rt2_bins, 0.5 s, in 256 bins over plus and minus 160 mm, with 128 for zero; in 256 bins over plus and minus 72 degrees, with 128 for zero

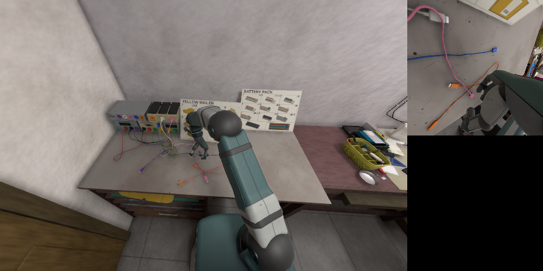R 448 229 84, -75 30 -59, 10 -83 -55, 26, tips 17 19 107, 17 75 107, 6 44 74. Base. Camera 19 176 757, 68 3 -74, 4 -100 0

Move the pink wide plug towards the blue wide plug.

0 85 91 99 77 130 89 187 128 128 128 128 128 128 128 128 128 128 128 128
